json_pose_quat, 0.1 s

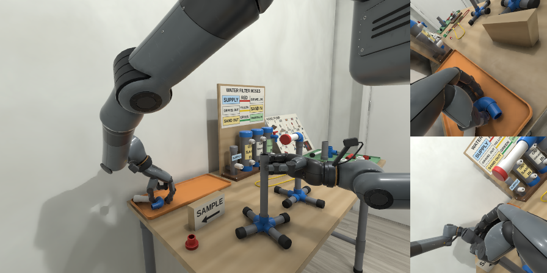R 328 187 186, -17 99 -1, 99 17 0, 14, tips 17 31 123, 25 61 124, 6 61 124, -14 61 121. L 474 519 23, 1 10 -99, -44 89 9, 32, tips 16 -22 123, 26 -72 125, 6 -70 125, -13 -40 67. Camera -173 343 351, 99 1 -16, 1 -100 -4
{"right": {"position": [0.328, 0.187, 0.186], "rotation": [0.539, -0.458, -0.542, -0.454], "gripper": 0.014, "thumb": [0.017, 0.031, 0.123], "index": [0.025, 0.061, 0.124], "middle": [0.006, 0.061, 0.124], "ring": [-0.014, 0.061, 0.121]}, "left": {"position": [0.474, 0.519, 0.023], "rotation": [0.015, -0.227, 0.973, 0.050], "gripper": 0.032, "thumb": [0.016, -0.022, 0.123], "index": [0.026, -0.072, 0.125], "middle": [0.006, -0.070, 0.125], "ring": [-0.013, -0.040, 0.067]}}

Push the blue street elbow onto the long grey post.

{"right": {"position": [0.329, 0.187, 0.183], "rotation": [0.540, -0.459, -0.541, -0.453], "gripper": 0.000, "thumb": [0.024, 0.075, 0.098], "index": [0.023, 0.034, 0.112], "middle": [0.006, 0.048, 0.118], "ring": [-0.013, 0.054, 0.118]}, "left": {"position": [0.475, 0.520, 0.021], "rotation": [0.016, -0.227, 0.972, 0.053], "gripper": 0.033, "thumb": [0.017, -0.022, 0.124], "index": [0.026, -0.074, 0.125], "middle": [0.006, -0.071, 0.125]}}
